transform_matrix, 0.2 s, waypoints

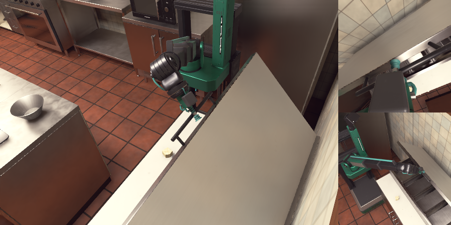R 786 490 532, 15 69 -70, 95 -31 -10, 40. Camera 1264 774 1121, -55 -46 -70, -56 82 -10
matrix: 0.289 0.946 0.147 0.786 0.651 -0.306 0.694 0.490 0.702 -0.105 -0.705 0.532; gripper: 0.040

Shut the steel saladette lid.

matrix: 0.344 0.927 0.151 0.787 0.609 -0.342 0.716 0.449 0.715 -0.154 -0.682 0.491
